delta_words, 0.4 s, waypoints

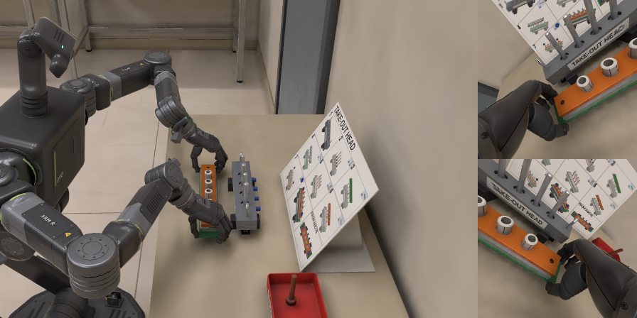R -49 921 1000, 2 100 0, 100 -2 6, 49, tips 15 15 124, 21 78 125, 4 78 125, -12 72 122, -27 73 109. L -67 921 1296, 2 100 0, -100 2 -7, 49, tips 15 -15 124, 21 -79 125, 4 -79 125, -13 -72 122, -28 -75 109. Base. Camera 1773, 2 56 83, 100 -3 0

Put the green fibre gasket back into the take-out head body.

R right 14 up 113 away 1 tipaway 0 close 15t501518497i500489498m500492499r500500500l500500500 L right 13 up 113 close 15t501482497i500510499m500507499r500499500l500500500 B500500500
